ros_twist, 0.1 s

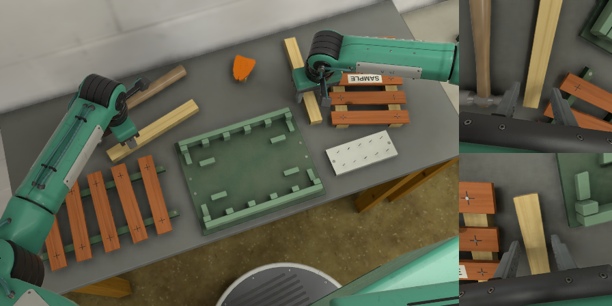R 581 -300 28, 0 0 -100, 23 97 0, 48. L 672 172 71, -1 0 -100, -99 -14 1, 48. Base. Camera 198 132 1060, 30 -16 -94, -45 -89 0

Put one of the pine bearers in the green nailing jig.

right_twist: {linear: {x: 0.004, y: 0.005, z: -0.021}, angular: {x: 0.00, y: 0.00, z: 0.00}}
right_gripper: {position: 0.048}
left_twist: {linear: {x: 0.000, y: 0.000, z: 0.000}, angular: {x: 0.00, y: 0.00, z: 0.00}}
left_gripper: {position: 0.048}
cmd_vel: {linear: {x: 0.000, y: 0.000}, angular: {z: 0.00}}
